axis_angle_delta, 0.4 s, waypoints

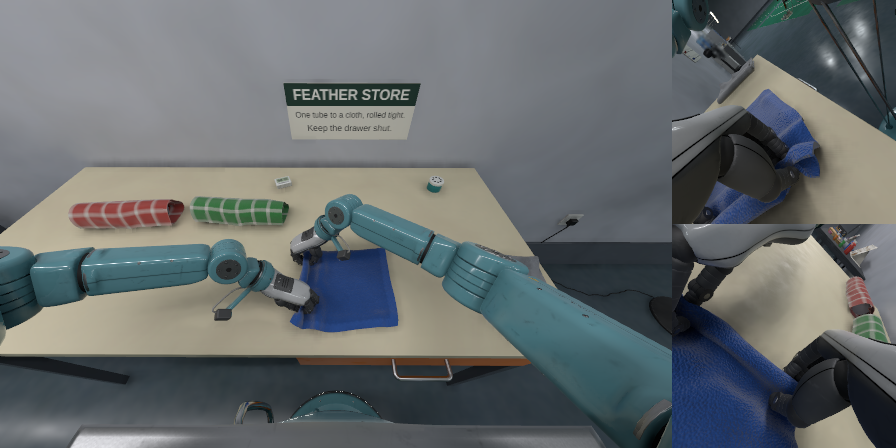R 482 78 816, 0 -5 -100, 5 100 -5, 4, tips 15 41 122, 18 60 124, 4 59 124. L 349 89 818, 0 -7 -100, 6 100 -7, 3, tips 16 -42 121, 19 -60 125, 3 -60 125. Base. Head 0 49. Camera 141 0 1372, 66 0 -75, 0 -100 0

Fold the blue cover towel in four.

right position: 0.1 -0.3 0.3; rotation: -0.91 0.38 -0.15 0.4; gripper: 0.0; thumb: 0.3 2.3 -1.1; index: 0.1 -2.0 -0.8; middle: 0.0 -0.8 -0.3
left position: 0.0 0.0 0.2; rotation: 0.77 0.64 -0.05 0.3; gripper: 0.1; thumb: 0.3 -2.2 -1.1; index: 0.0 1.8 -0.7; middle: 0.1 1.0 -0.4
base: 0.0 0.0 0.0
